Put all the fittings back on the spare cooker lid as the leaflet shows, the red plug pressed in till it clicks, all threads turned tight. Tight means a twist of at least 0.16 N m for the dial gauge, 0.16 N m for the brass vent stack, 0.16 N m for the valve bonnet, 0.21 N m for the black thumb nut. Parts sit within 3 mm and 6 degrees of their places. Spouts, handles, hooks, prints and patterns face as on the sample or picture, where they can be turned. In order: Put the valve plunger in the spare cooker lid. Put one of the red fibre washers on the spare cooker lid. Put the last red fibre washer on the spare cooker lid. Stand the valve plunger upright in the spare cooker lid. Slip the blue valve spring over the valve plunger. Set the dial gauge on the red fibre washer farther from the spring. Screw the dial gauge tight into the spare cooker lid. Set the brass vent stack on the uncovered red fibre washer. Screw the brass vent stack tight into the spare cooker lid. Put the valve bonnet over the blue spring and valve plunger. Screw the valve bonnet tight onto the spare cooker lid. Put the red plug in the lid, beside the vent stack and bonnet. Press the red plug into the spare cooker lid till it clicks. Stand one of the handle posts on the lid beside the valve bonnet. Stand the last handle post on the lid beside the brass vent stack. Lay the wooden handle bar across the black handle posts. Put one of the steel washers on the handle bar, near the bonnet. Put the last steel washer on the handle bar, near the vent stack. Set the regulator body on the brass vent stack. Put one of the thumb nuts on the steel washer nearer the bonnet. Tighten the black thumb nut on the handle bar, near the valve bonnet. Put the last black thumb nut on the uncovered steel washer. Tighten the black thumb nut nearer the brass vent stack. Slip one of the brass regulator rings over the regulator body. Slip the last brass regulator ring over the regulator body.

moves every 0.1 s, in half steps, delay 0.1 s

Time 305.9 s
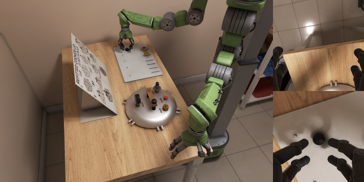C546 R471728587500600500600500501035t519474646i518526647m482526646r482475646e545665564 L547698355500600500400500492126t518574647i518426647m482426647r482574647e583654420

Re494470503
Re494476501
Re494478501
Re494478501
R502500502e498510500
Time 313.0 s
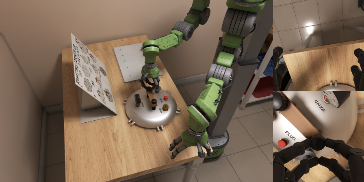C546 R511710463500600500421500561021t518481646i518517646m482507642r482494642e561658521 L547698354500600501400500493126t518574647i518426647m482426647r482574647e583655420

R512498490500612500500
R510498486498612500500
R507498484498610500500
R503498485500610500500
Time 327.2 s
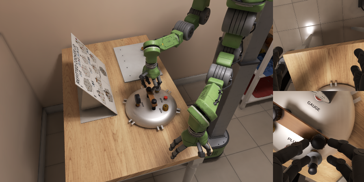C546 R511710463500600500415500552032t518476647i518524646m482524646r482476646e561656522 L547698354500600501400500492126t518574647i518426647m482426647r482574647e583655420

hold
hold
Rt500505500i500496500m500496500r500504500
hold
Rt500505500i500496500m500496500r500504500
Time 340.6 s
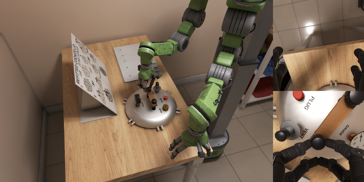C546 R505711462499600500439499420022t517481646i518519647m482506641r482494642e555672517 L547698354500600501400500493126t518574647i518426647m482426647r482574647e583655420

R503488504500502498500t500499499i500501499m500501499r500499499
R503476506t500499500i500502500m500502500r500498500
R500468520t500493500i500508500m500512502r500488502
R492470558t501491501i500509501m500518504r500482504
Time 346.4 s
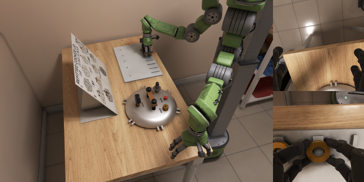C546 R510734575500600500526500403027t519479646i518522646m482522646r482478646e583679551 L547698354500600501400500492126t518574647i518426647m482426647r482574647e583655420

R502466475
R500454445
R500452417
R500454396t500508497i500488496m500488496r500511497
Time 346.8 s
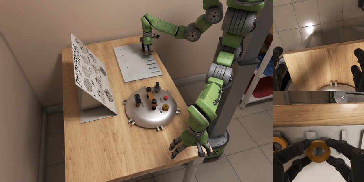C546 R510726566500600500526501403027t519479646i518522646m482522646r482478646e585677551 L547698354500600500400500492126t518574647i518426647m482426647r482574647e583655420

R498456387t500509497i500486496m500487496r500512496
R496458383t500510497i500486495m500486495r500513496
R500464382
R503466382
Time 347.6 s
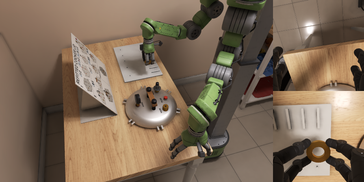C546 R511710515500600501526501403026t519479646i518521646m482521646r482478646e576671546 L547698354500600500400500493126t518574647i518426647m482426647r482574647e583655420

R526472382
R530476381
R532480383
R533488391
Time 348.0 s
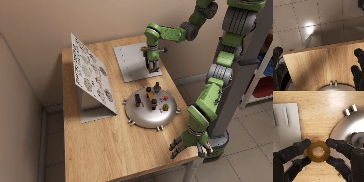C546 R516705489500600501526501403026t519479646i518521646m482521646r482478646e570668536 L547698354500600500400500492126t518574647i518426647m482426647r482574647e583655420

R529494401
R520506427
R510514456
R505510481
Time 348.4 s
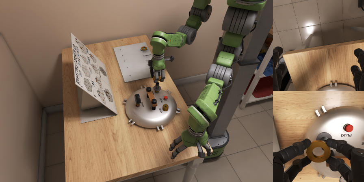C546 R521705470500600501526501403026t519479646i518521646m482521646r482478646e567669526 L547698354500600501400500492126t518574647i518426647m482426647r482574647e583655420

hold
R503498504498498500500
hold
hold
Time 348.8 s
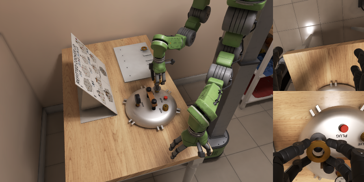C546 R522706469500600500526500404026t519479646i518521646m482521646r482478646e567670526 L547698354500600501400500493126t518574647i518426647m482426647r482574647e583655420

R500500500
R500504500
R500512502
R503518504i501486496m501487496r501513496e502506502
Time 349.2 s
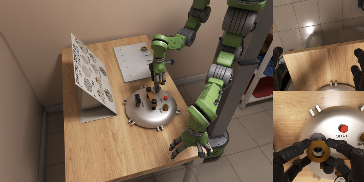C546 R522707468500600500527500404026t519479646i518521646m482521646r482478646e566671526 L547698354500600501400500492126t518574647i518426647m482426647r482574647e583655420

R503524504i501486496m501487496r501513496e503506504
R503530504t499510497i501486496m501487496r501513496
R502532502i501486495m501487496r501513496
R500530502i501486495m501487496r501513496
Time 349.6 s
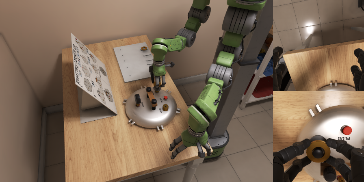C546 R522713469500600500527500404026t518479646i518521646m482521646r482478646e567673527 L547698354500600501400500492126t518574647i518426647m482426647r482574647e583655420

R500524502i501486495m501487496r501513496
R502516502i501486495m501487496r501513496
R502508502i501486495m501487496r501513496
Ri501486495m501487496r501513496
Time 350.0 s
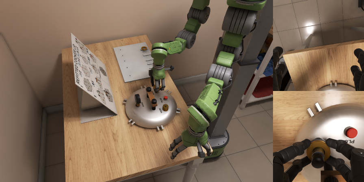C546 R522718469500600500527500404026t518479646i518521646m482521646r482478646e568675528 L547698354500600501400500492126t518574647i518426647m482426647r482574647e583655420

Ri501486495m501487496r501513496
Ri501486495m501487496r501513496
Rt500507498i501490497m501490497r501510497
Rt500503499i500496499m500497499r500503499
Rt500499500i500501500m500501500r500499500
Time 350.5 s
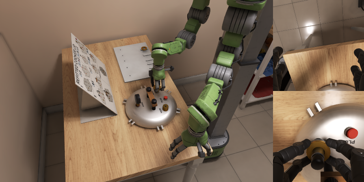C546 R522718469500600500527500404027t518479646i518521646m482521646r482478646e568675528 L547698354500600501400500492126t518574647i518426647m482426647r482574647e583655420

R502496502t500499500i500501500m500501500r500499500
R502492502t500498500i500502500m500502500r500498500
R501478504t500498500i500502500m500502500r500498500
R501460506t500494500i500506500m500506500r500494500
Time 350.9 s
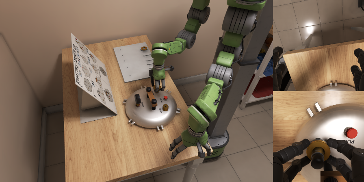C546 R522717469500600500527500404031t518476647i518523646m482524646r482476646e568675527 L547698354500600501400500492126t518574647i518426647m482426647r482574647e583655420

R498438523r500495500
R492426546i500505500
R482444580t500498500
R472470608
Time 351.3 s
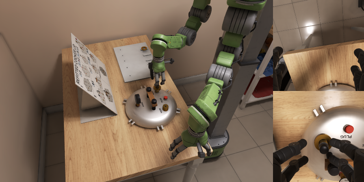C546 R520704475499600499527499404042t518471647i518529646m482529646r482471646e569668532 L547698354500600501400500492126t518574647i518426647m482426647r482574647e583655420

R469492621
R467504624m500501501
R469512623r500499501
R471518623
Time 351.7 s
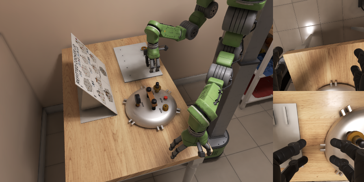C546 R513702501500600499527499404044t518470647i518530646m482530646r482471646e574667543 L547698354500600501400500493126t518574647i518426647m482426647r482574647e583655420

R475522622
R477524624
R481526625
R487528624
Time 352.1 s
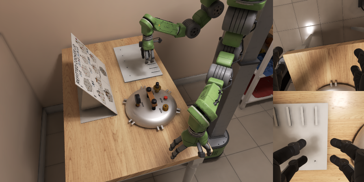C546 R507707527500600499527499404044t518470647i518530646m482530647r482470647e578669549 L547698354500600501400500492126t518574647i518426647m482426647r482574647e583655419

R491530623
R494534625
R496534625
R500534624
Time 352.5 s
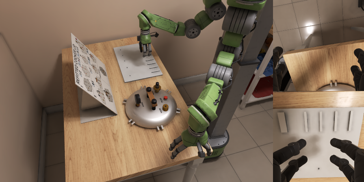C546 R505714553500600499527499404044t518470647i518530646m482530647r482470647e579672551 L547698354500600501400500492126t518574647i518426647m482426647r482574647e583655419

R502538624
R501540622
R502540613
R502538601
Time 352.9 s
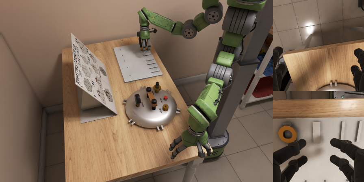C546 R505722579500600499527499404044t518470647i518530646m482530647r482470647e575674554 L547698354500600501400500492126t518574647i518426647m482426647r482574647e583655419

R499534575
R499528549
R500516524
hold
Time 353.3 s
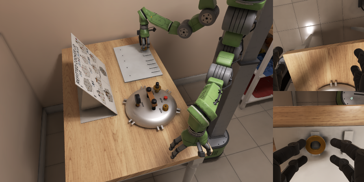C546 R505729593500600499527499404044t518470647i518530646m482530647r482470647e572675557 L547698355500600501400500492126t518574647i518426647m482426647r482574647e583655420

hold
hold
R502512500e498516500
R502522500
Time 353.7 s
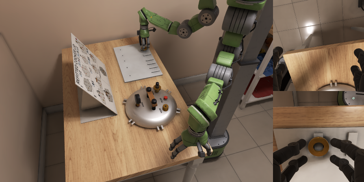C546 R505729593500600500527500404044t518470647i518530646m482530647r482470647e572677557 L547698354500600501400500492126t518574647i518426647m482426647r482574647e583655419

R502522502
R500516502
R502512502
hold
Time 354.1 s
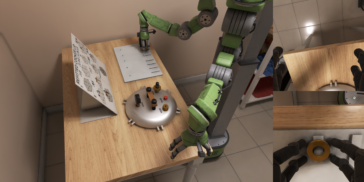C546 R505733593500600500527500404044t518470647i518530646m482530647r482470647e573678557 L547698354500600500400500492126t518574647i518426647m482426647r482574647e583656419

hold
R500498500
Rt500503500i500497500m500496500r500504500
Rt500508500i500492500m500494500r500509500
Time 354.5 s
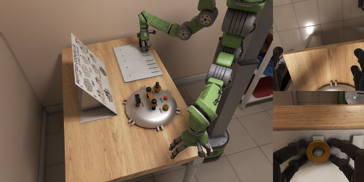C546 R505734593500600500527500404043t518471647i518530646m482530647r482470647e573678557 L547698354500600500400500492126t518574647i518426647m482426647r482574647e583656419

Rt500507500i500490500r500506500
Rt500505500i500495500m500494500r500506500
Rt500504500i500496500m500494500r500505500
Rt500503499i500496499m500496499r500505499
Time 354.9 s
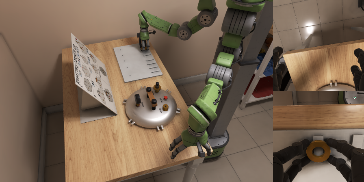C546 R505734593500600500527500404030t518477647i518523647m482523647r482477647e573678557 L547698354500600500400500492126t518574647i518426647m482426647r482574647e583656419

Rt500506498i500491497m500492497r500509497
Rt500507497i500488496m500490496r500511496
hold
Ri500490497r500509497
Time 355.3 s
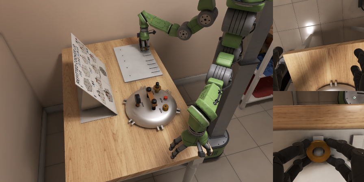C546 R505734593500600500527500404027t518478646i518522646m482522646r482479647e573678557 L547698354500600500400500492126t518574647i518426647m482426647r482574647e583656419

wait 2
R502482489
R503466471
R504456440
R504454410i500489496r500510496
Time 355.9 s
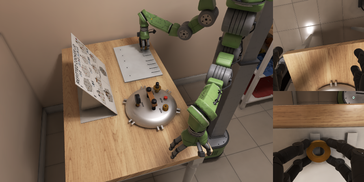C546 R505729589500600500526500404028t518478646i518522646m482522646r482479646e575677555 L547698355500600500400500492126t518574647i518426647m482426647r482574647e583656419

R503456390t500508498i500487496m500489497r500512496
R501460382t500509497i500486495m500488496r500513495
R501464378i500485495m500487495r500514495
R503466378m500487496
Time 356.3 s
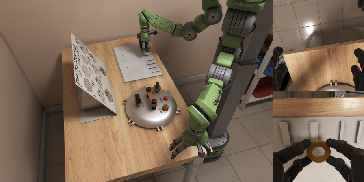C546 R505720564499600501527501404027t518479646i518522646m482522646r482479646e580675551 L547698354500600500400500492126t518574647i518426647m482426647r482574647e583656419

R505468377
R509470377t500509497
R513472376
R515472376
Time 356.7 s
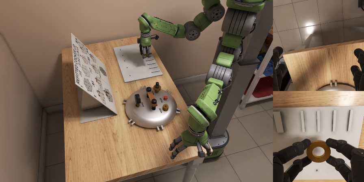C546 R506713538499600501527501404027t519479646i518521646m482522646r482479646e579674549 L547698354500600500400500493126t518574647i518426647m482426647r482574647e583656419

R521472376
R525474376
R527476377
R531478379
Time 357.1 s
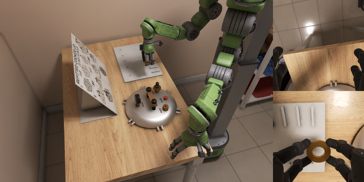C546 R511708510499600501527501404027t519479646i518521646m482522646r482479646e574671543 L547698354500600500400500492126t518574647i518426647m482426647r482574647e583656419

R535480378
R536484380
R532490385
R530498395
